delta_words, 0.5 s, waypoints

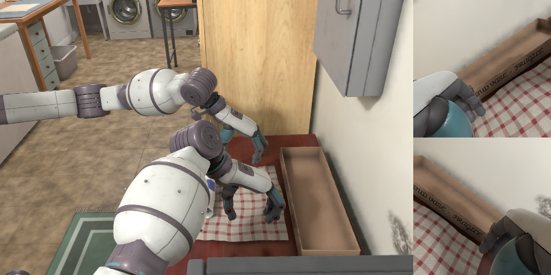R 65 620 621, -1 100 -1, 100 1 1, 65, tips 22 15 153, 30 101 155, 6 101 154. L 63 629 861, -1 100 -1, -100 -1 10, 65, tips 21 -16 153, 30 -100 154, 6 -101 155. Base. Camera 703, -3 54 84, 100 6 0

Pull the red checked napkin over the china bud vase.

R right 23 down 43 away 24 cw 1 open 1t500500500i500500500m500500500 L right 37 down 34 away 10 tipright 1 open 2t500500500i500499500m500500500 B500500500
